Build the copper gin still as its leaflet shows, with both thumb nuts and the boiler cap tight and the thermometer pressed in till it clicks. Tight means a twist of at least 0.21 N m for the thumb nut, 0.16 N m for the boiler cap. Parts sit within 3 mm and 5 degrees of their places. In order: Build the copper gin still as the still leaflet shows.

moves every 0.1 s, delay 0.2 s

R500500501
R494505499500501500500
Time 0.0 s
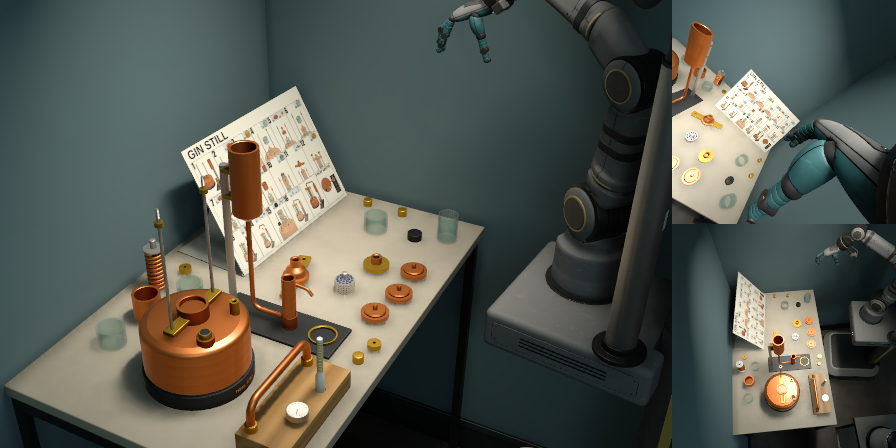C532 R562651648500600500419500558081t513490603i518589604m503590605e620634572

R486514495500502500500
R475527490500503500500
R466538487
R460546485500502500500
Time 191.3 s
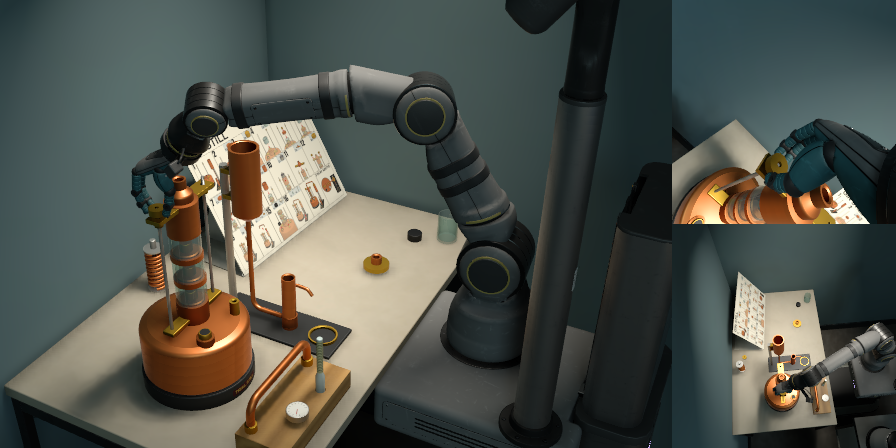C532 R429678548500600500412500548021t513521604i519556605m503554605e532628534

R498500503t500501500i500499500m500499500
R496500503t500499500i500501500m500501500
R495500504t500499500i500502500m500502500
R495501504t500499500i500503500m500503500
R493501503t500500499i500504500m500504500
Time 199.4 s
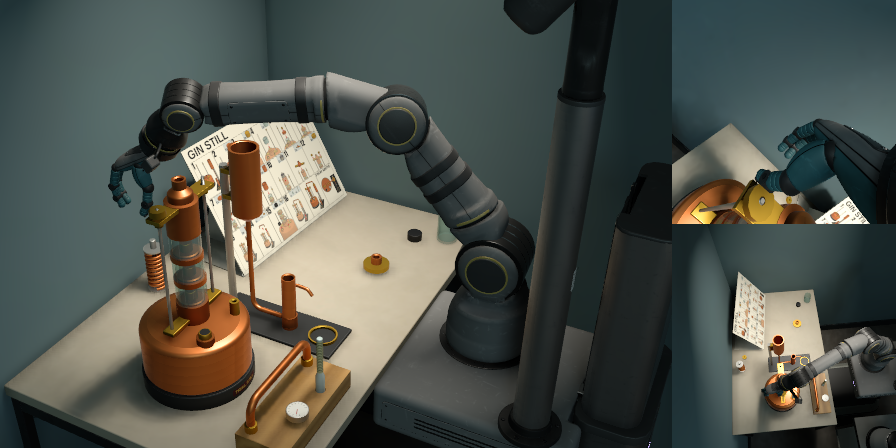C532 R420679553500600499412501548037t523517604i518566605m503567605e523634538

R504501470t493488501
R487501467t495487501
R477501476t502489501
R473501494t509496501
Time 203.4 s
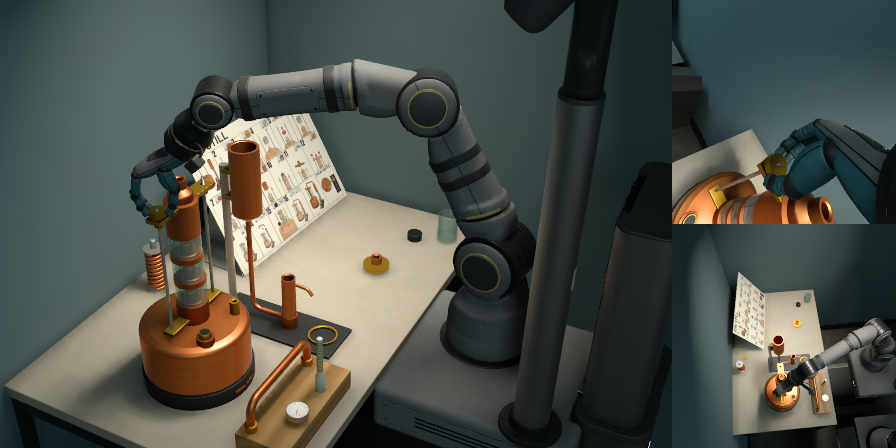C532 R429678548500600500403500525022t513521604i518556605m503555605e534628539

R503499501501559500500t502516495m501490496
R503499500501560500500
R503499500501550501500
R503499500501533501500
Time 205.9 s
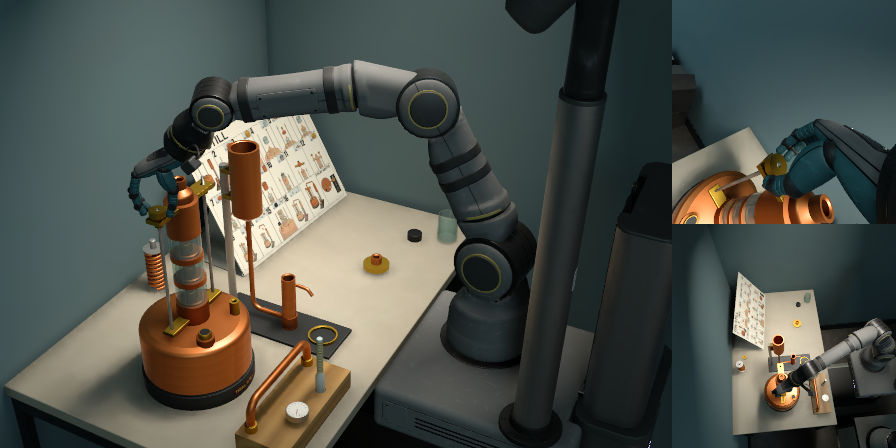C532 R429678548500600500403500526027t513520605i518559606m503559605e533628538

Rt502523491i499487494m501496497
R501500501500504500500t502523491i499486495
R502499500500512500500t502523492i499484495m501493498
R503499500499527500500m500493498
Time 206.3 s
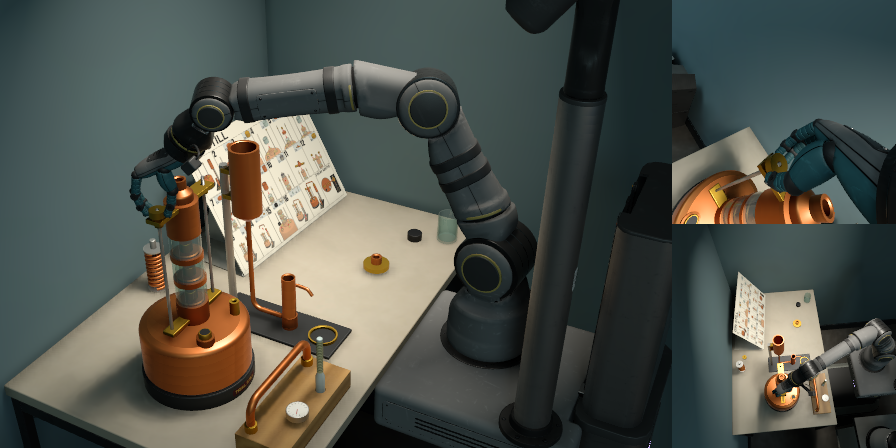C532 R429678548500600500403500526022t513522604i518556605m503557605e533628538

R502499500499546500500t501515496i499488497m500495499
R502499500500561500500t502516495i499487496m500494498
R502499501501569500500t503518494i499485495m500493497
R502499501501560500500t503520493i499483494m500492497
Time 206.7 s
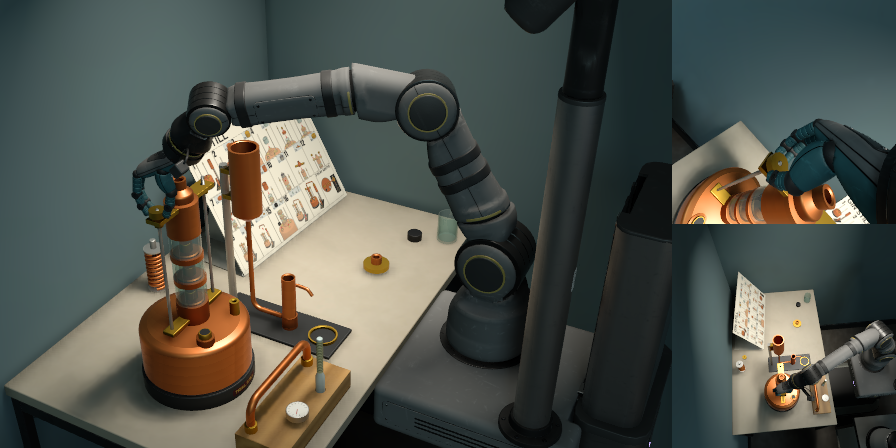C532 R430678548500600499409501542020t512524604i518557605m503557605e532628535

R503499500501539500500t503521492i499482494
R503499500501519500500
hold
hold
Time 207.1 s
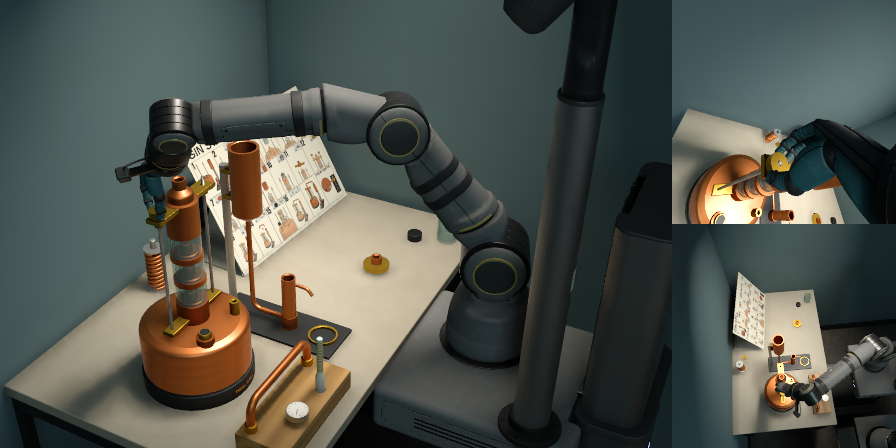C532 R429678548500600499462501592020t512524604i519557605m503556605e521634529

hold
R501499502500492500500t503516495i498487496m501494498
R500499503500481500500t501505499i499495499m500498500
R499499503500462500500t500499500i500501500m500501500
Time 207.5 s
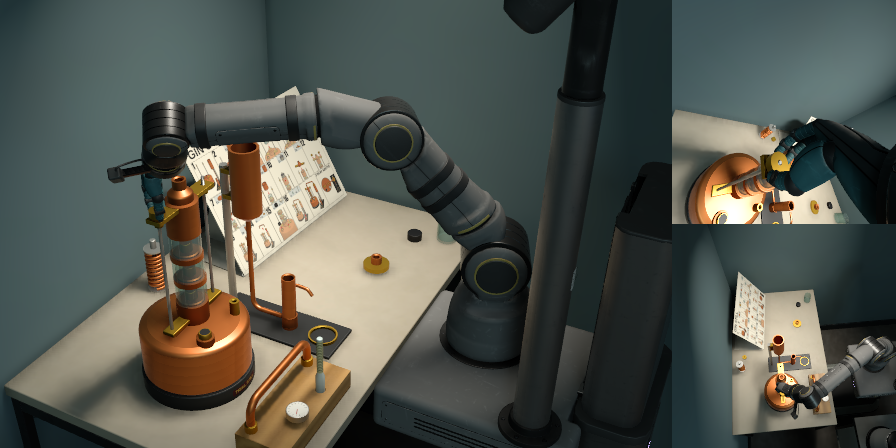C532 R429678548500600499467500594019t512525604i520557605m503556605e520635528

R499499502500446500500i500502500m500502500e533480520
R500500501500434500500t499500500i500502500m500503500
R500499501500433500500t499499500i500503500m500503500
R500498502500450501500t499494500i500506500m500506500
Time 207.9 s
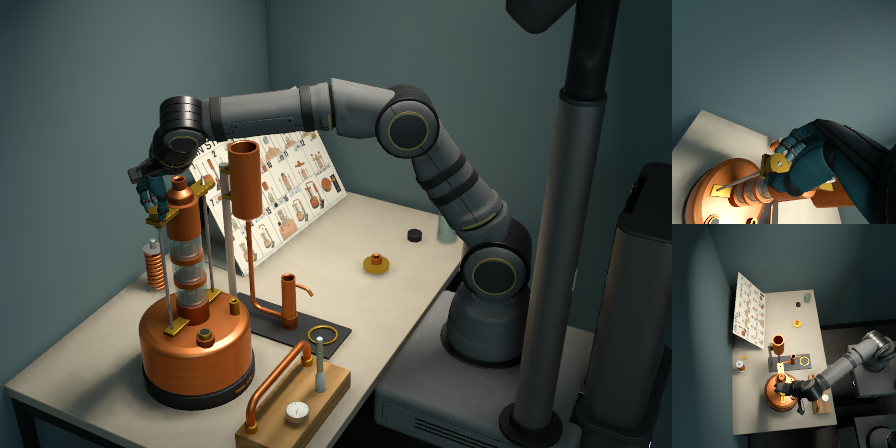C532 R429678548500600499437501578024t513521604i520558605m503557605e526631531

Rt500493500i499504500m500504500
hold
Rt501498500
Ri499500500
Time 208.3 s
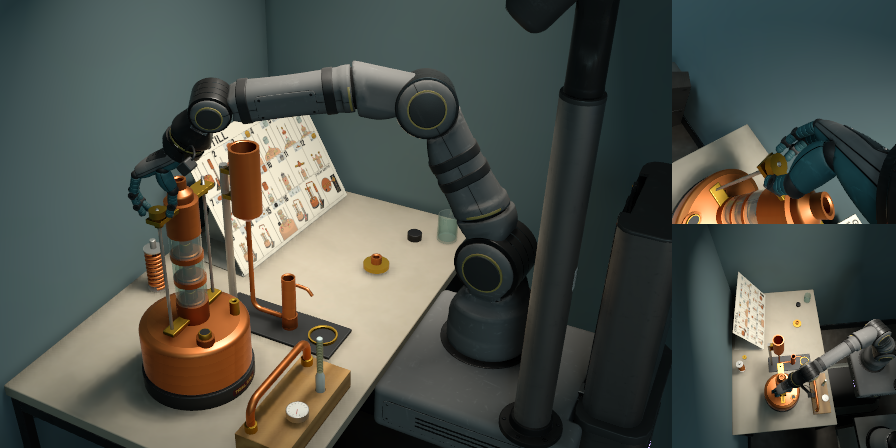C532 R429678548501600500404501528033t512517604i520563605m503563605e533628538

hold
Rt500506500i499494500m501495500
Rt500512500i500489500m501490500
Rt500512500i500488500m500489500
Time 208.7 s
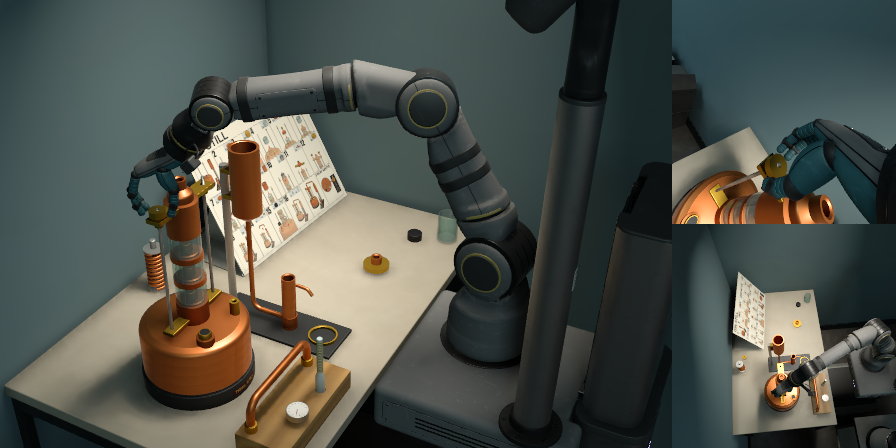C532 R429678548500600499403501526035t513515604i518563605m503563605e533628539

Rt500503499i500498499m500499500
Rt501511497i499494498m500500499
Rt502520493i499489496m500498498
Rt503523492i499486495m500495498
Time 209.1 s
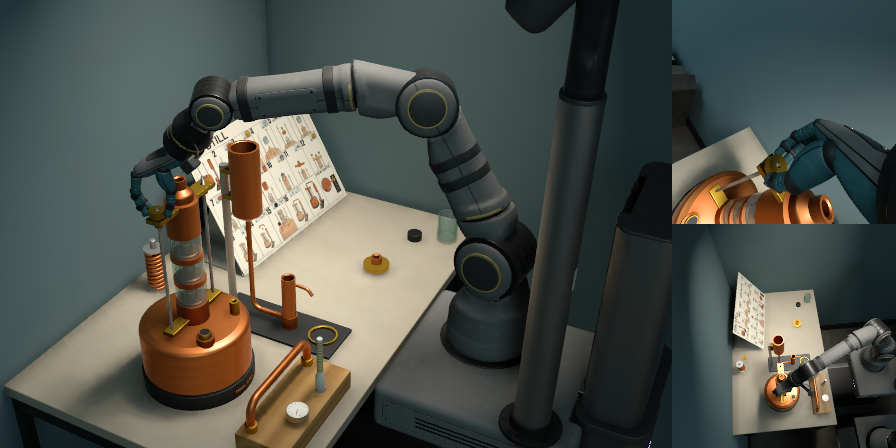C532 R429678548500600499403501526023t512521605i518557606m503556605e533628539

Rt503524492i499484495m500493498
R501499501500504500500
R502499500500512500500i499484495
R503500500500527500500
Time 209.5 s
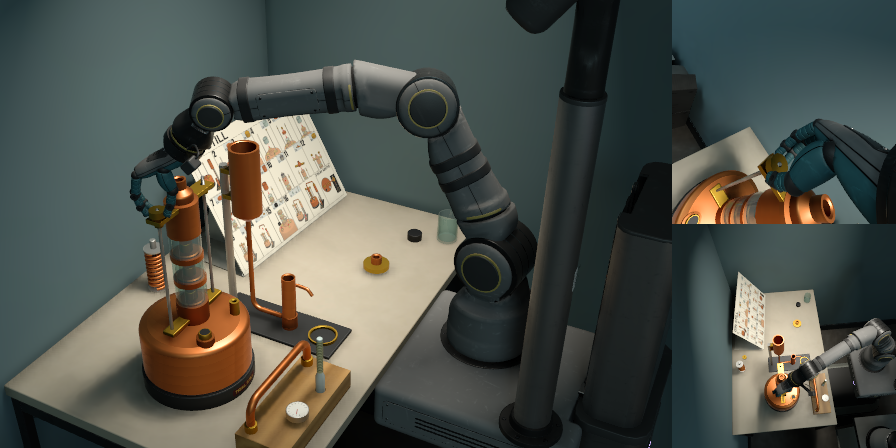C532 R429678548501600499403501526020t512523604i518556605m503555604e533628539

R503500500500546500500
R502500500500561500500
R502500501500570500500t504521492i498482494m501491497
R502499501501560500500
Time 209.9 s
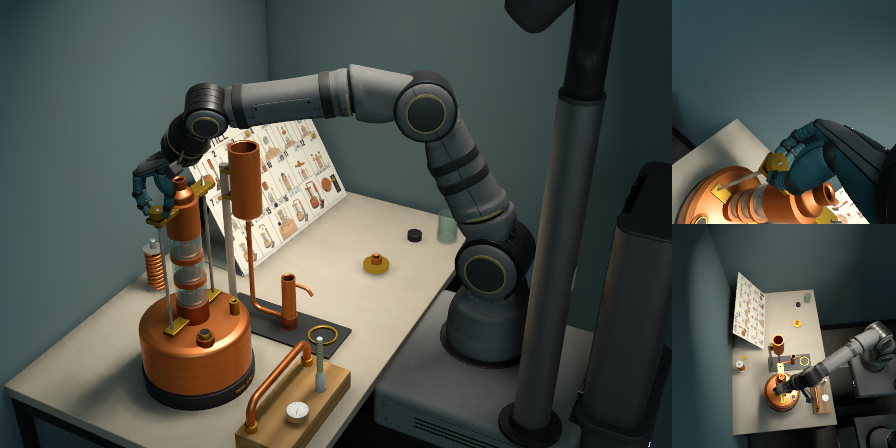C532 R429678548501600499417501556020t511525604i519557606m503557605e532628535

R503499501502539500500
R503499500502519500500
R503499500501507500500t509521492m500492497
hold
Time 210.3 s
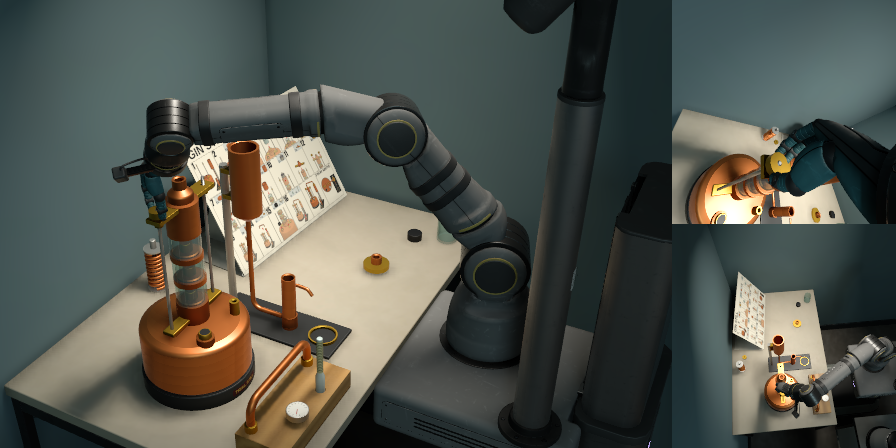C532 R429678548500600499464501593019t508525604i518557606m504556605e521634529

hold
R501499501500492500500t508516495i499486496m500494498
R499499502500482500500t502506499i500495499m500498499
R499499502499463500500t499500500i500501500m500501500
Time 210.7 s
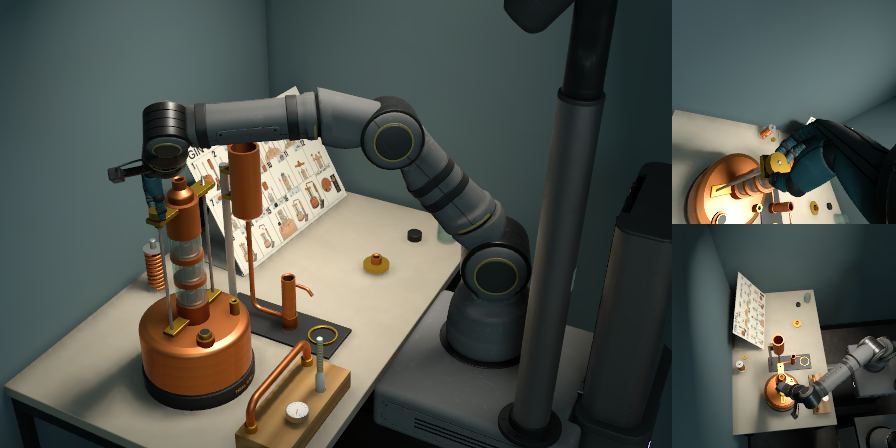C532 R429678548500600500466500594019t508525604i518557606m503556605e520635528

R499499502499446499500t499499500i500502500m500502500
R500500501500434500500t499499499i500502500m500503500
R500499501500433501500t499499499i500502500m500503500e527490528
R500498502500451502500t500495500i500505500m501506500
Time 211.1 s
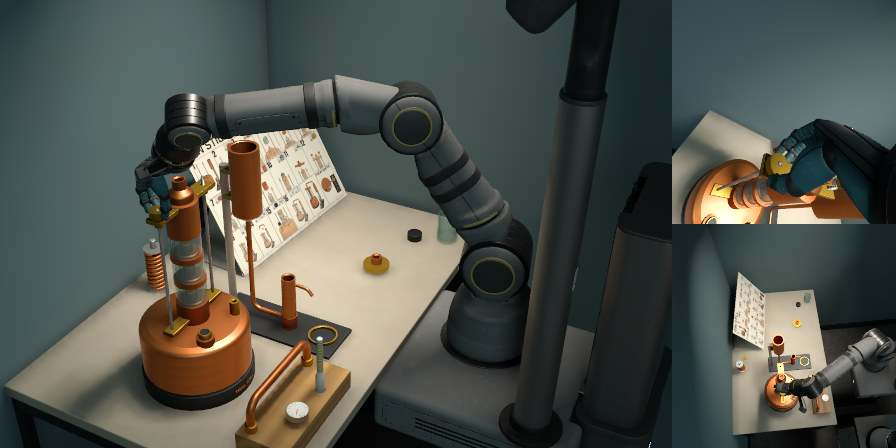C532 R429678548501600499437501578023t509522604i519558606m503557605e526631531

R500497502500473502500t502493500
R500498501t504495501i499503500
Rm500501500
hold
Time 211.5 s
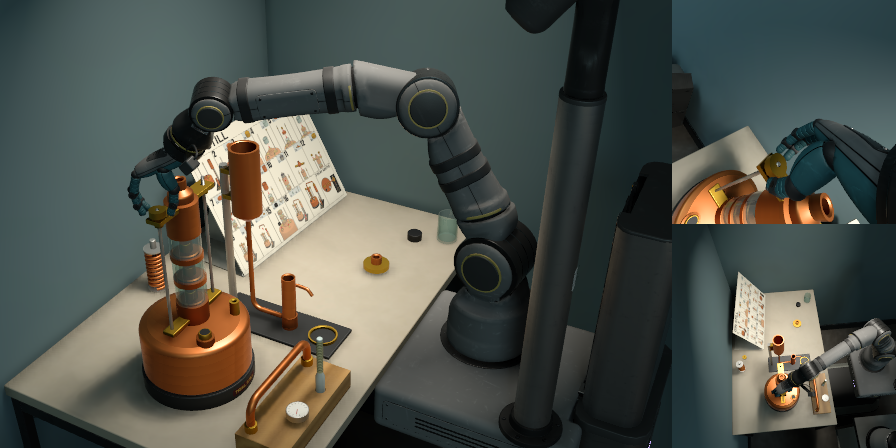C532 R429678548500600500404500527034t509517604i519563606m504563605e533628538

hold
Rt501506500i500493499m500495500
Rt501512500i500487499m500489500
Rt501512500i500488500m500488500
Rt501503500i500498500m500501500
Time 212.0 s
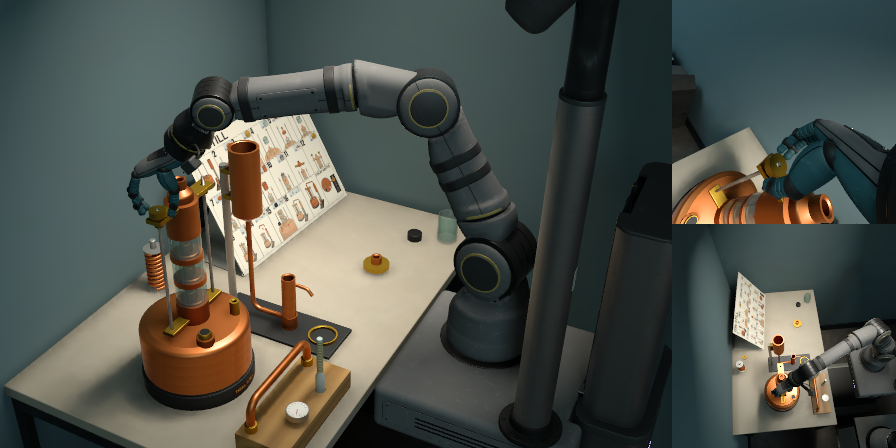C532 R429678548500600500403500526035t512516604i518563606m504563605e534628539

Rt501511497i499494498m500501499
Rt502519493i499488495m500498498
R501500500500504500500t502519493m500496498
R502500500500512500500t502522493i499484495m500493498
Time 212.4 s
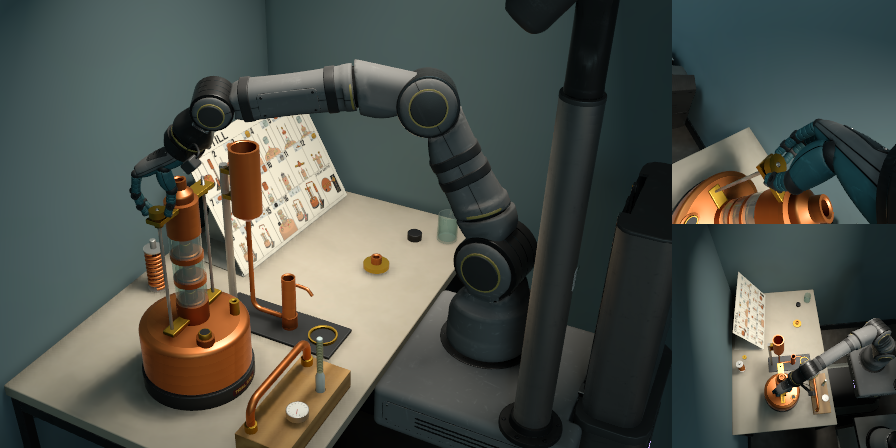C532 R429678548500600499403500526023t513522605i518557606m504557605e533628539

R503500500500527499500
R503500500500546499500t503521493i499483495
R502500501500561499500t505522492i499481494m500492497
R502500501500570500500t507522492m500490497
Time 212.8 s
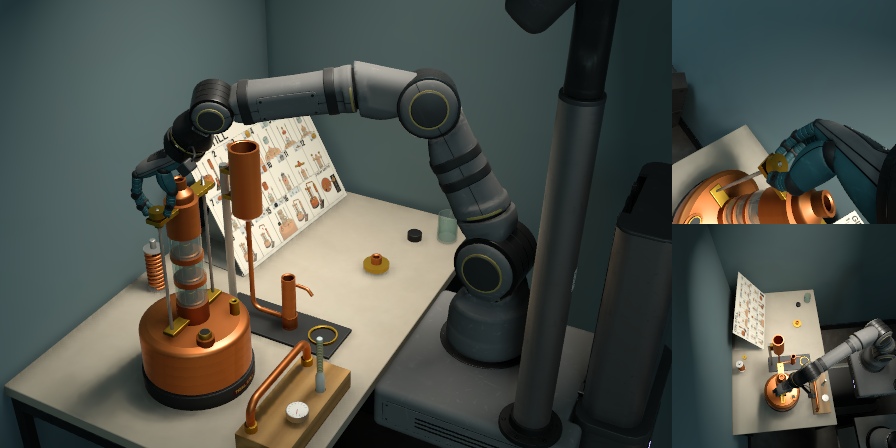C532 R429678548500600499407500537020t510524604i518557605m503557605e533628537

R502499501501561501500t509521492
R503499500502540501500t512521492i498481493m501492497
R503499500
Rt515521492i498483494
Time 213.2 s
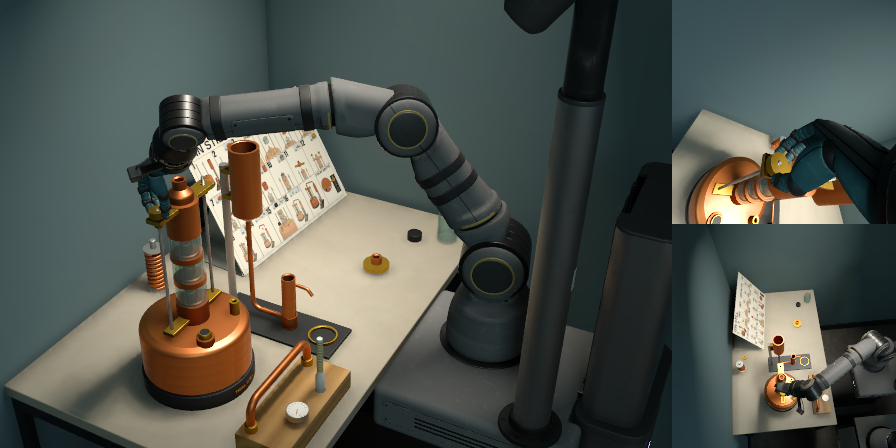C532 R429678548500600498452502588018t505526603i519557606m503556605e523632530

Ri499481493m500494498
hold
Rt510516495i498485495m500497499
Rt503505499i498495499m500499500
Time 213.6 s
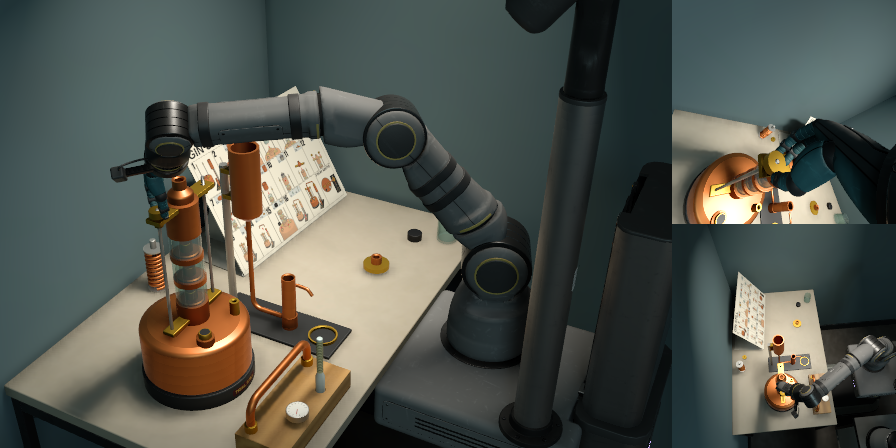C532 R430678548499600500467500594016t507526603i519557606m504553604e520635529

R499500499t500499500i499501500m500501500
Rt500499500m500502500
R500498499t501498500i500501500m500502500
R500488499500496500500t501498500i500502500m500503500
R500478500500492500500t502493500i499505499m500506500
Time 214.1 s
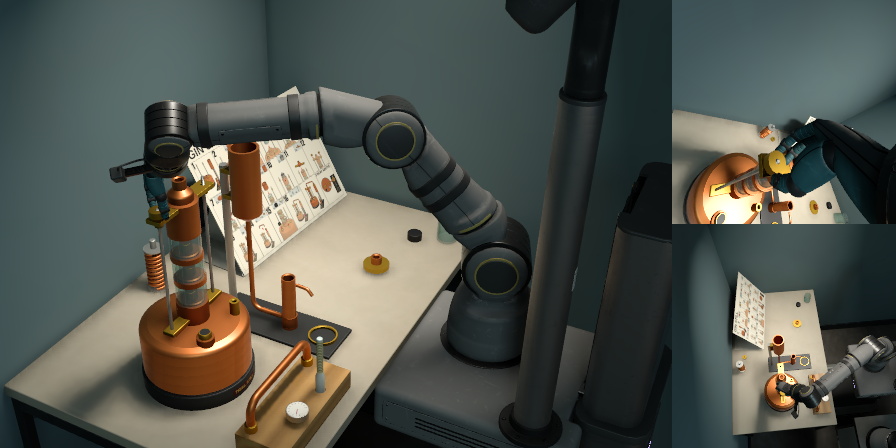C532 R430678548499600500467500594020t506525603i519559606m503555604e520635529

R501469501500486500500t503487501i499510499m501512500
R503468502500482500500t504485501i499511500m500514501
R508470504500479500500t504489501i499507500m500510501
R516474508500478500500
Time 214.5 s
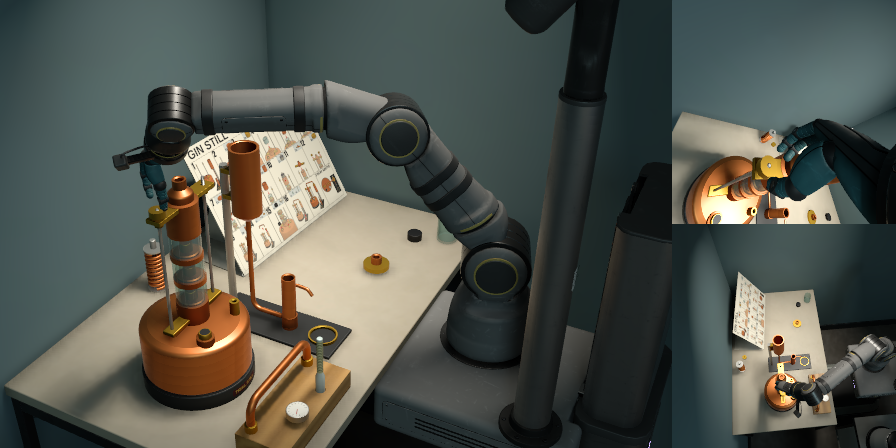C532 R430671548500600500458500591037t509516604i518567605m504564604e521634529

R529479513500477499500
R541483519500477500500t501499500
R551492523499477500500
R557500526499478500500
